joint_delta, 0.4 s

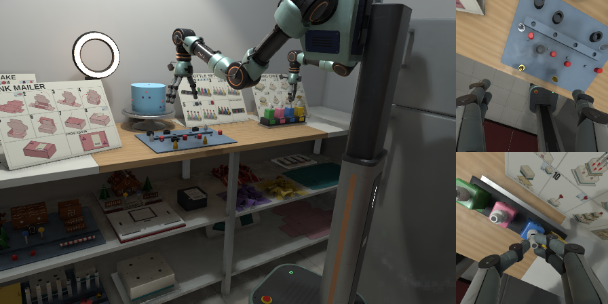R joints 17 47 73 42 -93 63, 477 -574 153, 3 -5 -100, 25 -97 6, 5, tips 0 -11 145, 12 12 146, -12 10 146. L joints 38 -6 78 -5 -115 91, 590 196 220, 0 0 -100, 0 -100 0, 126, tips 0 75 145, 12 -74 147, -12 -74 147. Torso joints 891. Base. Camera -380 1209 466, 55 -77 -32, -80 -60 6

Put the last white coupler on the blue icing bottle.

R500491488491511494495t500508497i500492497m500495498 B500500500
